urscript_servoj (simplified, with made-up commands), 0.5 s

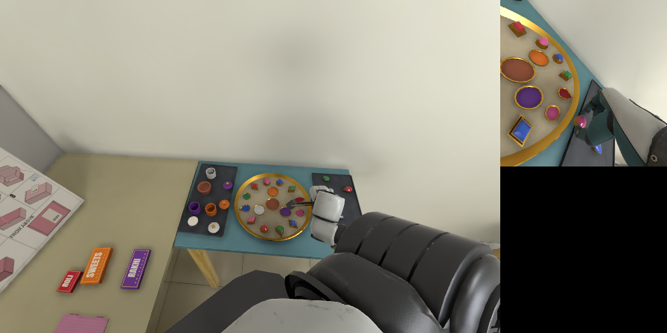R joints -37 41 107 -8 -57 70, 240 -486 824, -11 -14 -98, 76 -65 1, 11, tips 15 28 124, 15 64 125, 6 45 63, -10 42 57, -22 42 51. Torso joints 449. Base. Head -36 50. Camera 50 -51 1547, 52 -37 -77, -58 -81 0
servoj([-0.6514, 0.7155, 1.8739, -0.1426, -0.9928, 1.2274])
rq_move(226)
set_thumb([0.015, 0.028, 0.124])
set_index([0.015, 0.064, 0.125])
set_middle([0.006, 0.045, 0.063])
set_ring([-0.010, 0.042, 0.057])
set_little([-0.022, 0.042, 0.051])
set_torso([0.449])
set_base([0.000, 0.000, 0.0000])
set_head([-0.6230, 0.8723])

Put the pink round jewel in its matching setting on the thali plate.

servoj([-0.4874, 0.4762, 1.8489, -0.2399, -1.0709, 1.0202])
rq_move(255)
set_thumb([0.016, 0.042, 0.120])
set_index([0.017, 0.051, 0.121])
set_ring([-0.011, 0.042, 0.056])
set_base([0.000, 0.000, 0.0002])
